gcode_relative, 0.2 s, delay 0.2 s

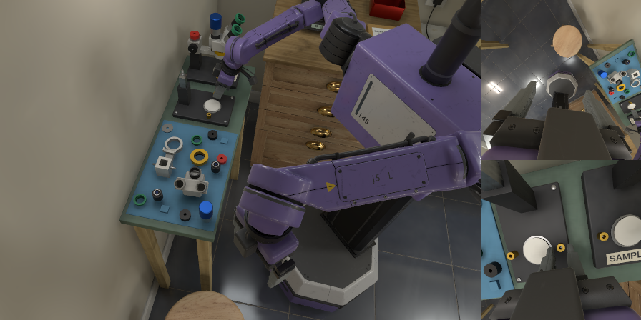R 265 -545 44, 22 -20 -95, -68 -73 0, 25. L 576 113 405, 0 0 -100, 0 -100 0, 94. Camera 749 259 1012, -34 -44 -83, -85 53 6

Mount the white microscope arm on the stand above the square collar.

T1 G91 G1 X27.7 Y16.5 Z6.4 A-0.1 B1.9 C7.9 S25.4
